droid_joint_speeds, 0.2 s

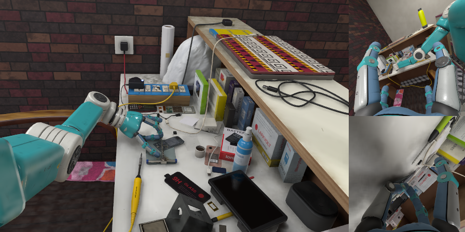R joints 57 9 35 32 102 79 -78, 587 -530 25, -3 -87 -48, -21 -47 86, 0, tips 0 -4 120, 75 0 122, 0 7 122, -78 0 120. L joints 37 45 -15 136 -82 46 -86, 337 63 346, 8 -99 -7, -95 -10 31, 126, tips 0 73 123, 73 0 123, 0 -73 123, -73 0 123. Torso joints 382. Camera -131 -443 528, 85 -16 -51, -14 -99 7

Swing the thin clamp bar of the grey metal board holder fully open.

[0.01, 0.01, -0.05, -0.08, -0.07, -0.02, 0.18, 1.00, 0.000, 0.000, 0.000, 0.000, 0.000, 0.000, 0.000, 0.000, 0.000, 0.000, 0.000, 0.000, 0.00, 0.00, -0.01, -0.01, 0.00, 0.00, 0.00, 0.00, 0.000, 0.000, 0.000, 0.000, 0.000, 0.000, 0.000, 0.000, 0.000, 0.000, 0.000, 0.000, 0.000]
